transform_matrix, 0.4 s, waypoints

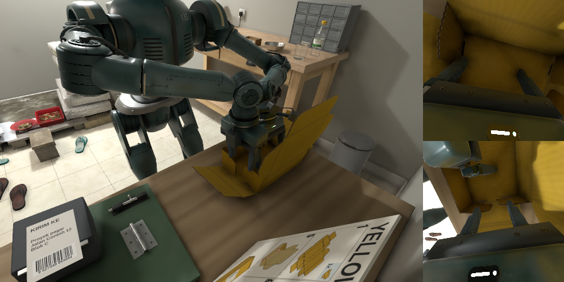R 506 -29 898, -2 13 -99, 100 5 -2, 58. L 512 109 837, 38 1 -92, 2 -100 0, 110. Base. Camera 797 -393 1286, -61 53 -59, 64 77 3
right matrix: -0.046 0.999 -0.024 0.506 0.990 0.049 0.130 -0.029 0.131 -0.018 -0.991 0.898; gripper: 0.058
left matrix: 0.924 0.020 0.381 0.512 0.019 -1.000 0.008 0.109 0.381 0.000 -0.925 0.837; gripper: 0.110
base: 0.000 0.000 0.000

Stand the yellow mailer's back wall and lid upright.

right matrix: -0.009 0.998 -0.070 0.508 0.993 0.017 0.120 -0.030 0.121 -0.068 -0.990 0.887
left matrix: 0.932 0.020 0.363 0.512 0.018 -1.000 0.010 0.110 0.363 -0.003 -0.932 0.824
